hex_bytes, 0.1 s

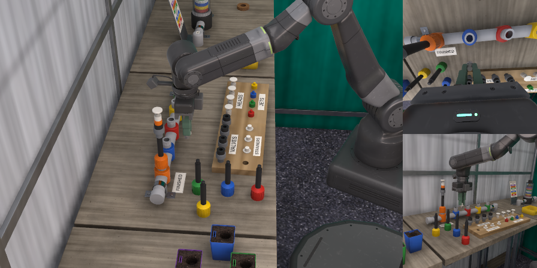R -52 942 1207, 1 100 0, 10 0 100, 11. Base. Camera 1063, -1 62 78, 100 1 0

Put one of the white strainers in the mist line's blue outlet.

8CB8178197F580B7FEEC1800800800
